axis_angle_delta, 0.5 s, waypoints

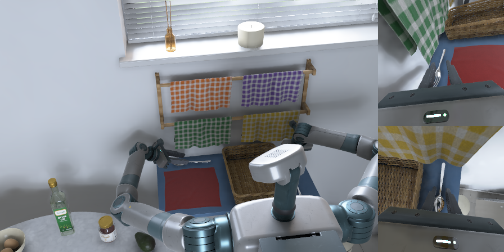R 742 -268 41, 42 0 -91, 0 -100 0, 30. L 801 243 57, 33 -78 -53, -94 -29 -15, 35. Base. Camera -752 311 1364, 81 -5 -58, -10 -99 -5

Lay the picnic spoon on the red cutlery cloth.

right position: 0.6 0.0 -1.9; rotation: 0.15 -0.91 -0.39 0.1
left position: 0.0 0.0 0.0
base: 0.0 0.0 0.0
